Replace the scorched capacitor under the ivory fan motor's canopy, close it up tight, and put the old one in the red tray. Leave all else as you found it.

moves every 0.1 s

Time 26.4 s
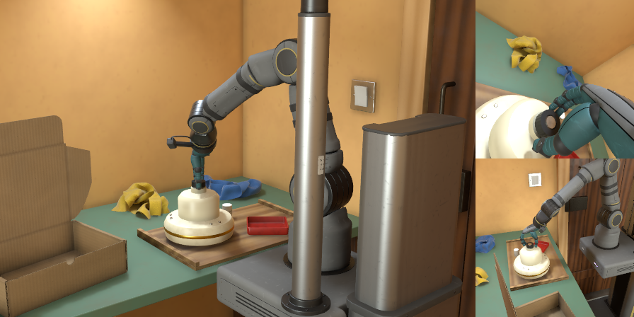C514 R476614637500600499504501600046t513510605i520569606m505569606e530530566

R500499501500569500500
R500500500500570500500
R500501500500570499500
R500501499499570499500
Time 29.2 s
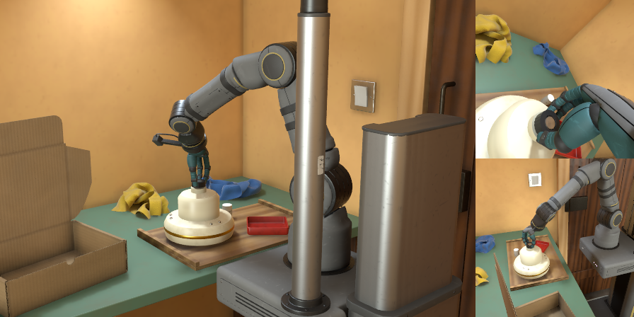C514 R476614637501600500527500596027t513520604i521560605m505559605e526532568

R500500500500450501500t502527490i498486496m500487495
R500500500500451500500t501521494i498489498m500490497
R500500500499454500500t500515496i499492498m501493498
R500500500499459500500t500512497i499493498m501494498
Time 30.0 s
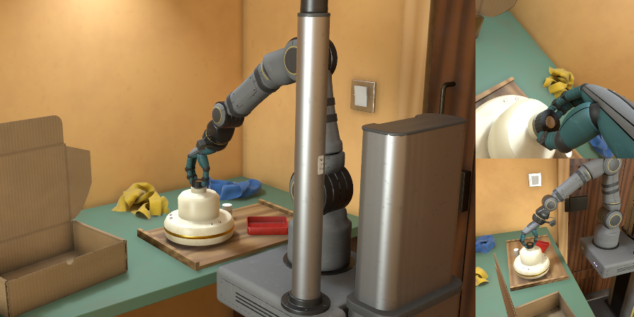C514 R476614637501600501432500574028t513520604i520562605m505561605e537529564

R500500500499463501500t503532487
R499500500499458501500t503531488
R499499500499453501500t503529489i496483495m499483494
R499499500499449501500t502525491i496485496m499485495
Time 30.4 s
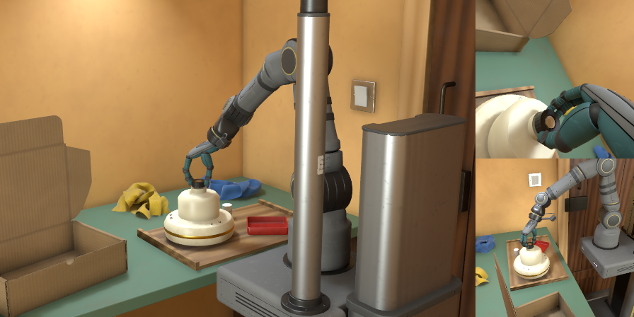C514 R476614637501600501406501534027t512520604i521561605m506560605e535530570

R499499500498448501500t502521493i497487497m499488496
R500500500498448500500t502518495i498489498m500490497
R500500500499448500500t502516496i499490498m500491497
R500500500500448500500t502515496i499491498
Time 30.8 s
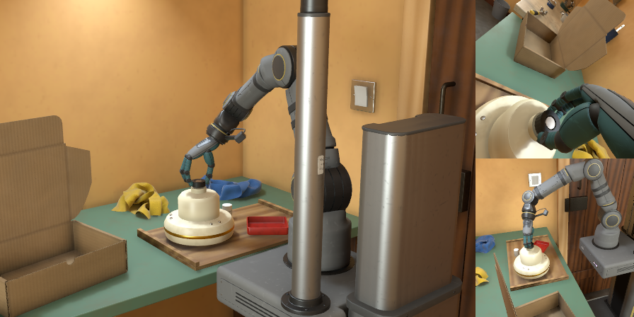C514 R476614637500600500404501472028t512519604i520561605m505560605e531535583

R500500500499448500500t502514497m501492498
R500500500499448500500t502516496m501491498
R501500499499448500500t502521493i498489497m500489496
R501500499500449500500t502523493i498488497
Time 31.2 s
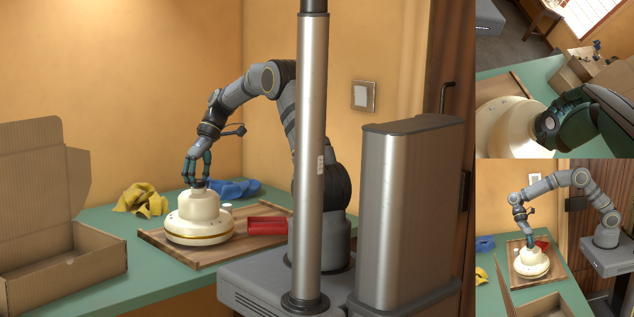C514 R476614637500600500440500420028t513519604i520560605m505560605e526544595

R501499500500449500500t503524493m500488496
R501499500500452500500t503527491i498487497m500487496
R501499500500457500500t503522493i499489497m500490496
R501500500500470500500t501508498i500496499m500496499
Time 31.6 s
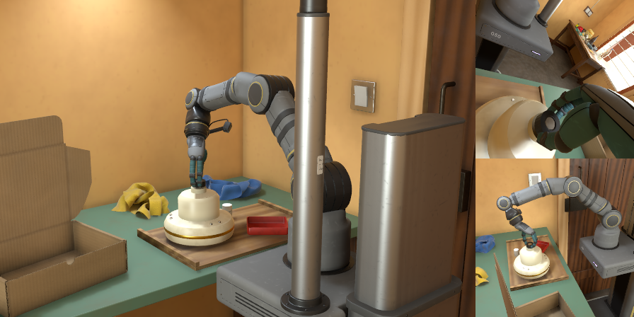C514 R476614637500600500494500400028t512519604i520560605m504560605e519553601

R501500500500484500500t500499500i500501500m500501500
Rt500499500
Rt500498500i500502500m500502500
R501499500500507500500t500498500i500502500m500502500
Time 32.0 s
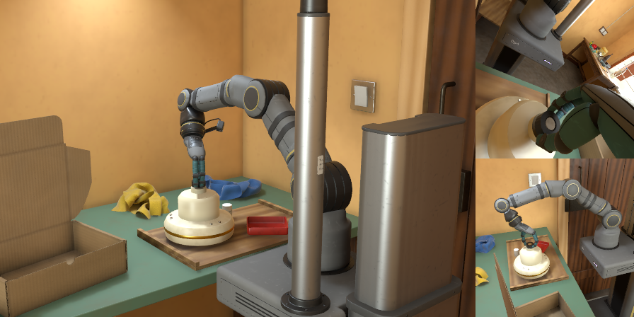C514 R476614637500600500508500400033t512516605i520562605m504561605e517555602

R501499500500516500500t500495500i500505500m500505500
R501499500500531500500t500493500i500506500m501507500
R500500500500545500500t500495500m501505500
R500499500500557500500
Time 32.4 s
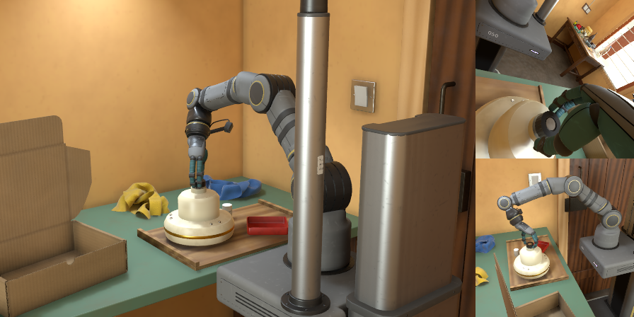C514 R476614637500600500478500402045t512511605i520568605m505568605e521551600

R500499500500564500500
R501499500500568500500
R501499500500569500500
R501499501500570501500
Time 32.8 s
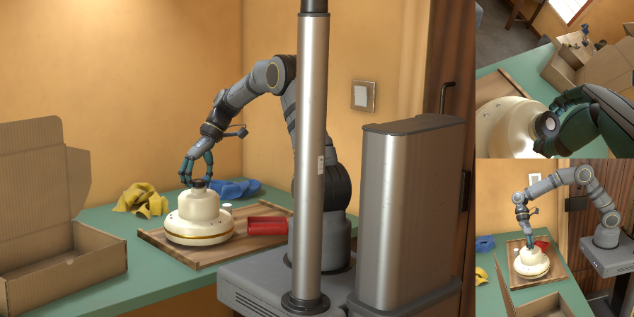C514 R476614637501600500421501439046t512510605i520568605m505568605e530539589

R501499501500569501500
R501500500500569500500
R501500500500567500500
R500500500500558500500
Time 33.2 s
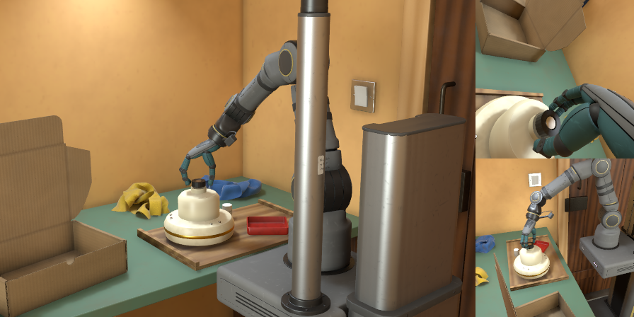C514 R476614637501600499404501528046t512510605i520568605m505568605e535531572

R500499500501546500500
R499499500501536500500
R499499501501532500500
R499499500500532500500
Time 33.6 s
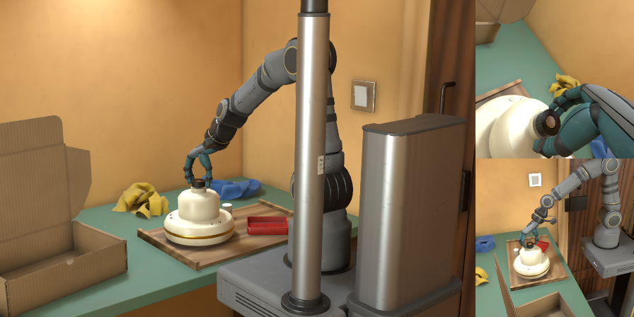C514 R476614637501600500429501571046t512510605i520568605m505568605e537529565

R499499501500532500500
R499499501500532500500
R500499502501532500500
R500500502501537500500
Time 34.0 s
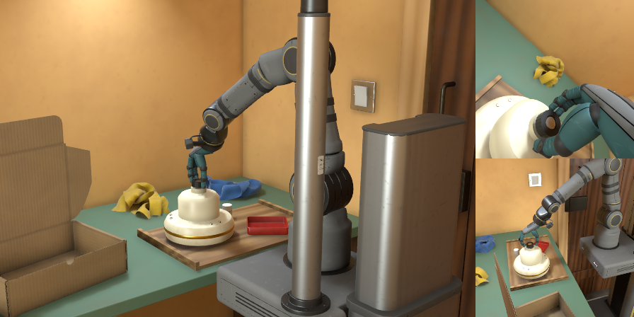C514 R476614637500600499456501590046t512510605i520568605m505568605e535529564

R500500502501549500500
R500499502501561500500
R500499501501568500500
R500499501501570500500
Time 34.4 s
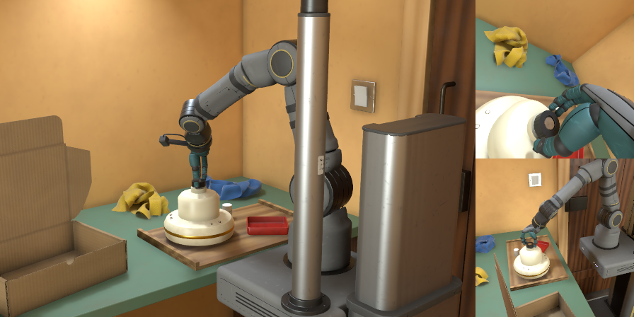C514 R476614637500600499514501599046t512510605i520568605m505568605e527531568

R500500500500570500500
R500501500500569499500
R500501499499569499500
R501501500499567500500
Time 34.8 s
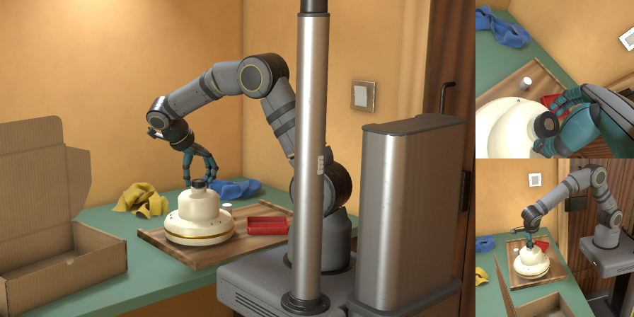C514 R476613637500600501588500547046t512510605i520568605m505568605e512540577

R500501500499562500500
R501501501499554500500t501506500i500496500m500495500
R501500501499544500500i500490500m500490500
R501500500499532500500t500506500i500493500m500495500
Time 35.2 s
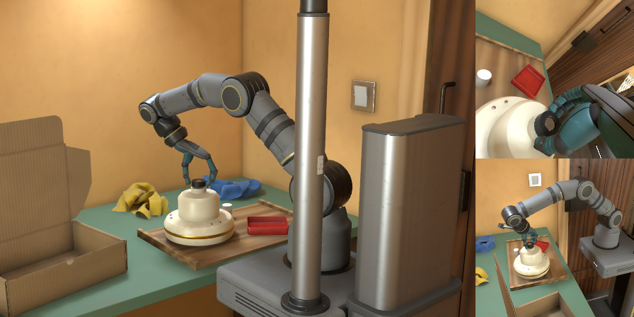C514 R476614637500600500598500480038t513514605i520564605m505564605e504551586

R501500500500519500500t500505500i500495500m500495500
R500500500t500501500i500497500m500497500
Rt501511498i499494499m500494498
Rt502524493i498488497m500489496
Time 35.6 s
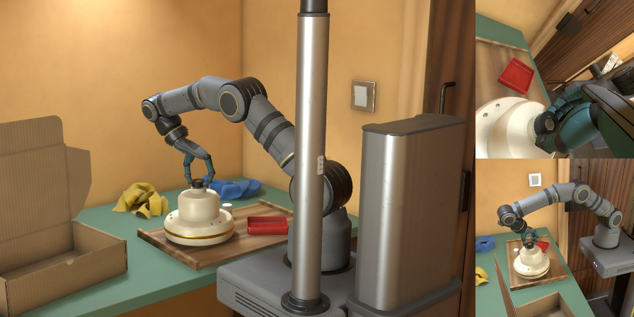C514 R476614637500600500593500464030t512517604i520559605m505560605e503553588

Rt504534487i498483495m499484493
R501500500500496500500t503532488i498484495m499485494
R501499500500486500500i498482494m499483493
R501499500500474501500t503529489i498484495m500484494
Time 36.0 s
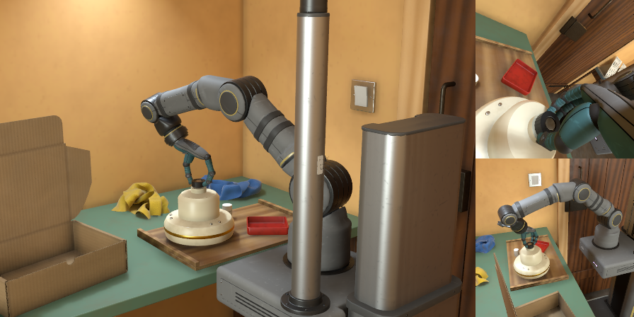C514 R476614637500600500596500472028t513518604i520558605m505559605e504553588

R501499500500461501500t502528491i498485496m500485495
R501499500500453500500t502524493i499487497m500488496
R500499500500449500500t501520495i499489498m500490497
R500499500500448500500t500517496i499491498m500492498
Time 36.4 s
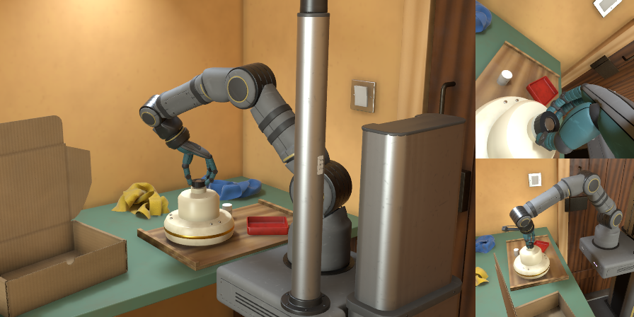C514 R476614637500600500596500527028t513518605i520558606m505559605e508545580

R500500500500448500500t500512497i499494498m500494498
R500500500500448500500t499509498i499495499m500495499
R500500500500448500500t499510498i499494499
R500499500500448500500t500517496i499491498m500492497
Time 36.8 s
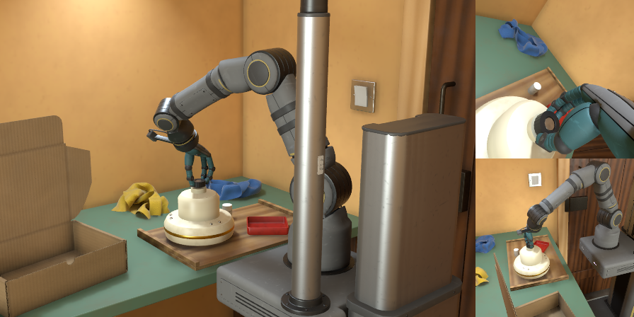C514 R476614637500600500562500579029t513517604i520559606m505559606e518536573

R501499500500448500500t501525493i498487496m500488495
R501500500500448500500t501525492i498486496m500487495
R501500499500448500500
R501499499500449501500
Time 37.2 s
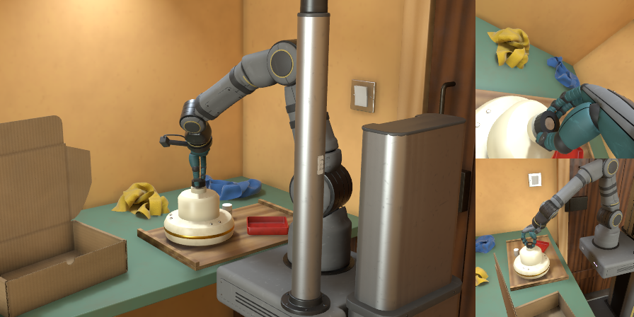C514 R476614637501600500504500600028t514518604i520559605m506559605e529531566

R501500499499452501500
R501500499499454501500t500522493
R501500500500460500500t500521494i498486496m499487496
R501500500500464500500t500519495i498487497
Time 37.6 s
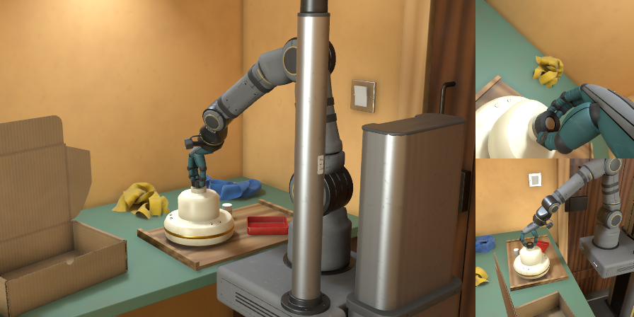C514 R476614637500600500456500590028t513519604i520560606m506560605e536529564

R502500500500468500500t500518495m499488496
R502500500499467500500i499488497m500488496
R502500500499466501500t500517496
R501500501499463501500i499487497
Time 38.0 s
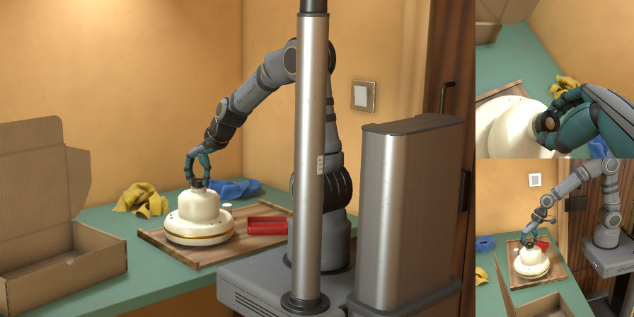C514 R476614637501600500421501562028t513519604i521560606m505560605e537529565

R501499500499458501500t500518495m500487496
R501499500499453501500
R501498500499450501500
R501498501499448501500t501517496i498488497m499488496
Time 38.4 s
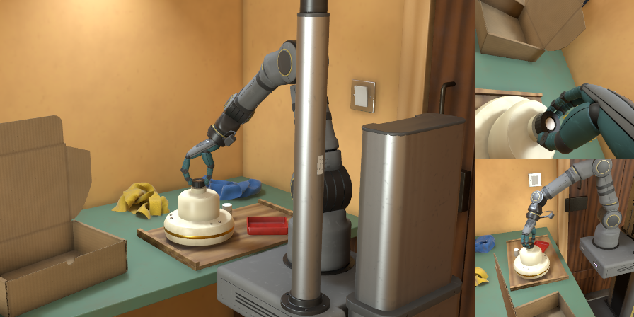C514 R476613637501600501401500511028t512519604i521559606m506560606e534531573

R501497501499448500500
R501497501499448500500
R501497501499452500500t502517496i498490498m500489497
R501497501499456500500t502517496m500490497
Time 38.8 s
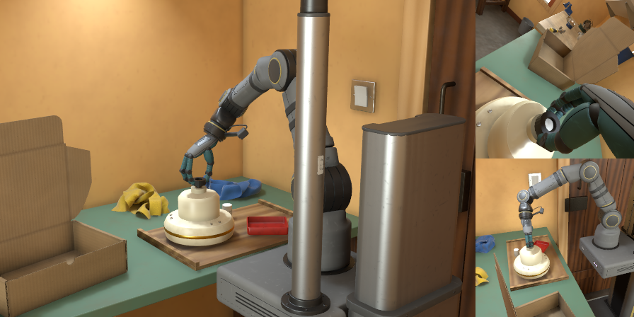C514 R476613637500600501413501452029t512518605i520559606m505559606e530537585

R501497501499463500500t502516496
R501498501499470500500t502515496i499491497m500491497
R501499501499481500500t502514497i499492498
Rm500492497
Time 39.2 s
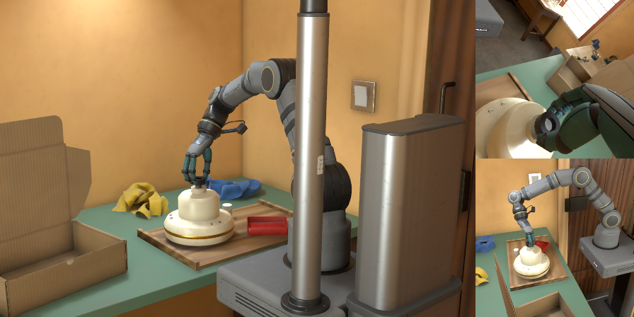C514 R476612637500600500434500425029t512518604i520559606m506559606e527542593

Rt502518495i499490497m499490496
R501499500500500500500t502520495i499489497m499489496
Rt502521494
Rt502523494i498488497m500488496
R501496501
